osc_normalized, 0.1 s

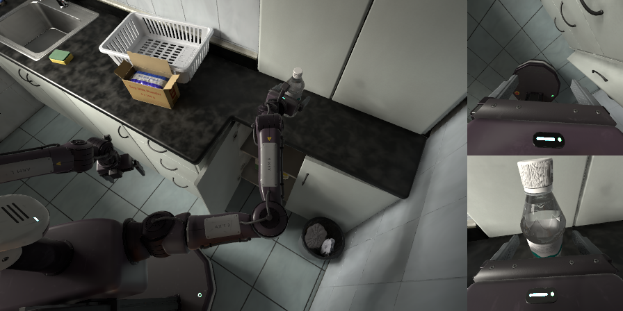R 497 -767 916, 62 -71 -34, -75 -66 0, 110. L 368 -70 798, 0 0 -100, 0 -100 0, 110. Camera -120 -430 1665, 48 -6 -88, -23 -97 -6

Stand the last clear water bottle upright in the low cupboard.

[0.010, -0.012, 0.002, 0.005, 0.005, 0.001, -0.30, 0.000, 0.000, 0.000, 0.000, 0.000, 0.000, -1.00]
